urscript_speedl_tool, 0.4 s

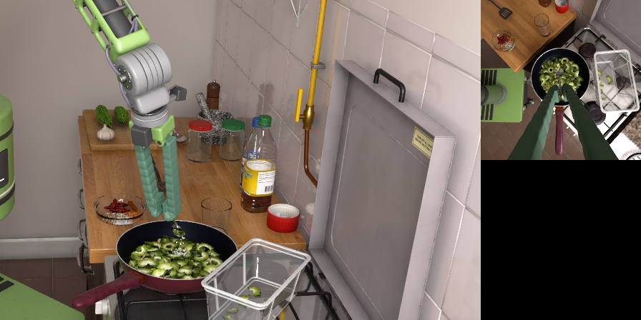R -94 648 1335, 13 95 28, 91 0 -41, 7. Camera 906, 3 37 93, 100 -9 0

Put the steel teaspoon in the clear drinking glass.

speedl(in_tool([0.054, 0.000, -0.021, 0.00, -0.65, 0.00]), a=5)
rq_move(255)
